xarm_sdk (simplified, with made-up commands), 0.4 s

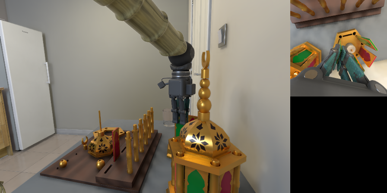R 905 -191 160, 0 0 -100, 84 55 0, 4. Base. Camera 637 -674 334, 27 95 -16, 96 -28 -3
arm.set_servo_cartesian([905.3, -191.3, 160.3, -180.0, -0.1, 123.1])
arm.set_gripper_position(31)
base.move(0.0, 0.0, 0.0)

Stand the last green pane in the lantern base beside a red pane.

arm.set_servo_cartesian([905.2, -191.5, 138.2, -180.0, -0.1, 123.1])
arm.set_gripper_position(0)
base.move(0.2, 0.0, 0.0)
